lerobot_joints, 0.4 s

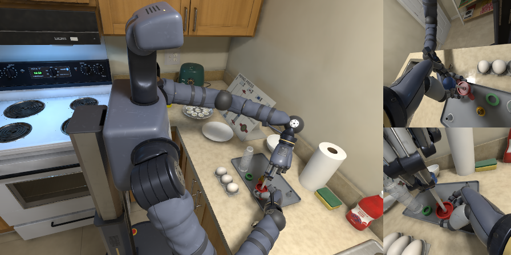R joints 25 34 -43 90 80 -32 23, 545 -52 961, -12 82 -55, 99 15 0, 31, tips 15 15 124, 15 77 125, 6 45 63, -10 43 56, -22 42 51. L joints 78 5 -77 53 111 -88 -85, 544 -48 1075, 0 -1 -100, 65 76 0, 32, tips 16 -23 124, 23 -69 125, 7 -71 125, -10 -42 56, -22 -41 51. Torso joints 830. Base. Camera 50 -524 1719, 21 77 -61, 97 -20 9
{"right_j1.pos": 25.1, "right_j2.pos": 33.8, "right_j3.pos": -42.6, "right_j4.pos": 89.8, "right_j5.pos": 80.2, "right_j6.pos": -32.3, "right_j7.pos": 23.4, "right_grip.pos": 32, "right_thumb_x.pos": 15.0, "right_thumb_y.pos": 15.5, "right_thumb_z.pos": 124.4, "right_index_x.pos": 14.9, "right_index_y.pos": 77.5, "right_index_z.pos": 125.4, "right_middle_x.pos": 6.1, "right_middle_y.pos": 44.6, "right_middle_z.pos": 62.9, "right_ring_x.pos": -10.4, "right_ring_y.pos": 42.9, "right_ring_z.pos": 55.7, "right_little_x.pos": -22.0, "right_little_y.pos": 41.8, "right_little_z.pos": 50.7, "left_j1.pos": 78.1, "left_j2.pos": 4.9, "left_j3.pos": -77.5, "left_j4.pos": 52.6, "left_j5.pos": 110.6, "left_j6.pos": -87.6, "left_j7.pos": -84.7, "left_grip.pos": 33, "left_thumb_x.pos": 15.7, "left_thumb_y.pos": -23.3, "left_thumb_z.pos": 124.0, "left_index_x.pos": 23.4, "left_index_y.pos": -69.4, "left_index_z.pos": 124.9, "left_middle_x.pos": 6.6, "left_middle_y.pos": -71.2, "left_middle_z.pos": 125.5, "left_ring_x.pos": -10.4, "left_ring_y.pos": -42.5, "left_ring_z.pos": 55.8, "left_little_x.pos": -21.9, "left_little_y.pos": -41.5, "left_little_z.pos": 51.1, "t1.pos": 830.0, "forward.pos": 0.0, "left.pos": 0.0, "turn_left.pos": 0.0}

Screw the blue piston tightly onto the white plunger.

{"right_j1.pos": 25.0, "right_j2.pos": 33.7, "right_j3.pos": -42.7, "right_j4.pos": 89.5, "right_j5.pos": 80.4, "right_j6.pos": -32.3, "right_j7.pos": 23.0, "right_grip.pos": 17, "right_thumb_x.pos": 14.2, "right_thumb_y.pos": 36.3, "right_thumb_z.pos": 120.4, "right_index_x.pos": 17.0, "right_index_y.pos": 56.2, "right_index_z.pos": 121.4, "right_middle_x.pos": 6.1, "right_middle_y.pos": 44.6, "right_middle_z.pos": 62.9, "right_ring_x.pos": -10.6, "right_ring_y.pos": 43.2, "right_ring_z.pos": 55.3, "right_little_x.pos": -21.4, "right_little_y.pos": 41.0, "right_little_z.pos": 51.3, "left_j1.pos": 78.0, "left_j2.pos": 4.4, "left_j3.pos": -77.4, "left_j4.pos": 51.8, "left_j5.pos": 110.4, "left_j6.pos": -87.9, "left_j7.pos": -84.1, "left_grip.pos": 41, "left_thumb_x.pos": 16.2, "left_thumb_y.pos": -18.7, "left_thumb_z.pos": 124.2, "left_index_x.pos": 23.6, "left_index_y.pos": -74.1, "left_index_z.pos": 125.1, "left_middle_x.pos": 6.7, "left_middle_y.pos": -75.8, "left_middle_z.pos": 125.7, "left_ring_x.pos": -10.6, "left_ring_y.pos": -42.7, "left_ring_z.pos": 55.4, "left_little_x.pos": -21.2, "left_little_y.pos": -40.6, "left_little_z.pos": 51.8, "t1.pos": 829.8, "forward.pos": 0.2, "left.pos": 0.0, "turn_left.pos": 0.0}
